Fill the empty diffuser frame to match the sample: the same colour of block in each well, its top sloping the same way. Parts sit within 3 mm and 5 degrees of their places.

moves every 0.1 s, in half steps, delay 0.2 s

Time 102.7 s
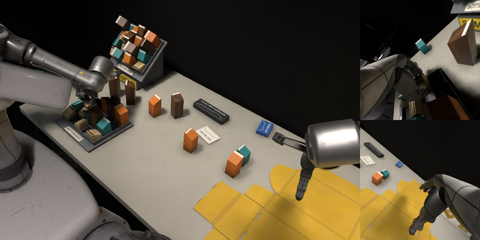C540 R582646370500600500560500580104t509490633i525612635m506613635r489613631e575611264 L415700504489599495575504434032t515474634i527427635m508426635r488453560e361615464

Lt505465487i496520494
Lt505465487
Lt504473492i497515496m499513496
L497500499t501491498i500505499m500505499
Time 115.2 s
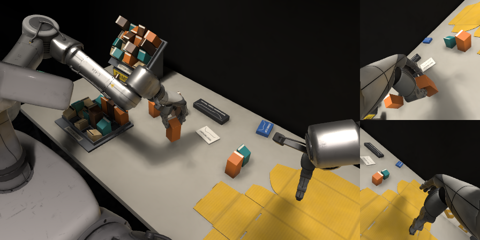C540 R582646370500600500560500580104t509490633i525612635m506613635r489613631e575611264 L497679457500600501413500452032t515474634i526426635m507426635r489455564e385609469

L376454515498562501500t503466488
L379458517498560501500t503466488r500499499
L381462518499556503500t503466488
L383462515499558503500t503466488
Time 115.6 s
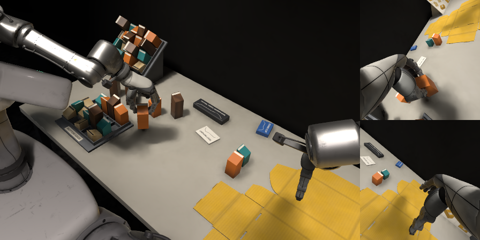C540 R582646370500600500560500580104t509490633i525612635m506613635r489613631e575611264 L470670461500600501400500496032t515474634i526426635m507426635r489454561e356596458

L378464515499562503500t503466488
L372468515496564501500t503466488
L377476513496562501500t503466488
L392486512497556503500t503466488
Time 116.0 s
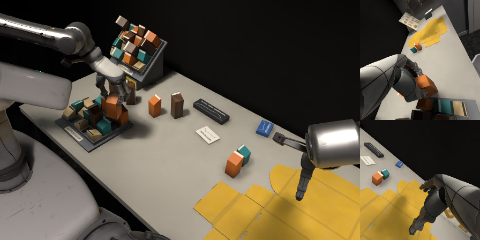C540 R582646370500600500560500580104t509490633i525612635m506613635r489613631e575611264 L445663464501600502407500538032t515474634i526426635m507426635r489454560e340593447

L425500509497540503500t503466488e491498493
L459512504497522503500t503466488
L484512501t503466488
Lt503466488
